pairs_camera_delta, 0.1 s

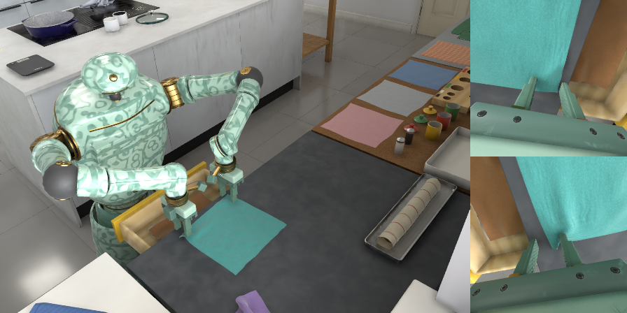R -163 226 1280, 5 81 59, 73 37 -57, 38. L -23 131 1393, 6 80 60, -73 -37 57, 40. Base. Camera 1734, -6 -80 -60

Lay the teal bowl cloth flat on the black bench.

R: position x=+0 y=-12 z=-10 | L: position x=-1 y=-12 z=-11 | base forward=+0 left=+0 turn_left=+0.0
